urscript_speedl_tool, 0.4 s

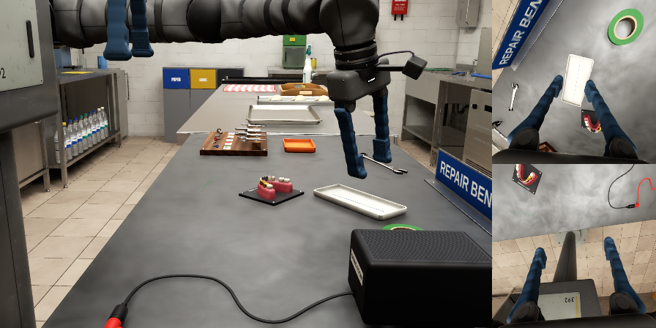R -162 11 669, 0 100 0, -1 0 -100, 124. L 206 187 741, 22 97 14, -78 26 -57, 48. Camera 273, 0 25 97, 100 -1 0

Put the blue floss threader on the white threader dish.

speedl(in_tool([0.000, 0.000, 0.000, 0.00, 0.00, 0.00]), a=5) # right
rq_move(0) # right
speedl(in_tool([-0.065, 0.016, -0.084, 0.00, 0.00, 0.00]), a=5) # left
rq_move(131) # left
